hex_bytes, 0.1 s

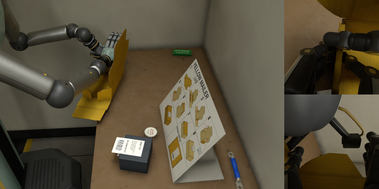R -147 789 1274, 30 15 94, 4 -99 14, 124, tips 0 -67 147, 23 74 147, 0 74 147, -23 74 147. L -170 898 1272, 61 79 -6, -14 3 -99, 3, tips 0 24 143, 23 3 145, 0 3 145, -23 3 143. Base. Camera 942, -1 66 75, 100 2 0

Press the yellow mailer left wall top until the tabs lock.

800800800800800800000800800800800800800800800800800800800800800800800800800FFF800800800800800800800800800800800800800800800
